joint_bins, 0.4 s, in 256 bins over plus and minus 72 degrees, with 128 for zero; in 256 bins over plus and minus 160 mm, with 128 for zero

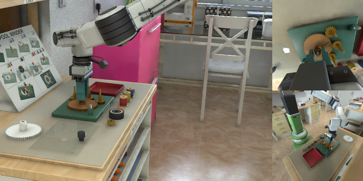R joints -55 68 106 96 -66 -77 -47, 748 2 73, 0 0 -100, 0 -100 0, 29. Torso joints 513. Base. Camera 281 1294 554, 19 -93 -32, -98 -21 3

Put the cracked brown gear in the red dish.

128 128 128 128 128 128 129 0 128 128 128 128
